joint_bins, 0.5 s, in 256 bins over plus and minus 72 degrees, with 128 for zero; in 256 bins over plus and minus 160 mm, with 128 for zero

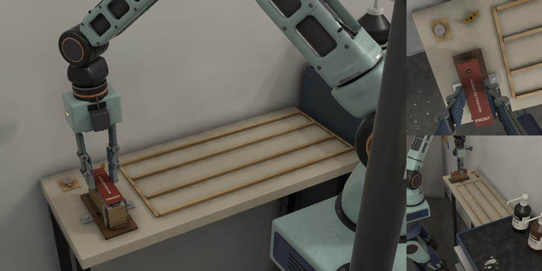R joints -36 40 1 92 -1 49 37, 466 319 90, 0 -1 -100, -1 -100 1, 35. Torso joints 396. Base. Camera -452 579 738, 76 -41 -51, -48 -88 -1

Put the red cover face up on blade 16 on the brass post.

128 130 128 128 128 126 128 48 128 128 128 128
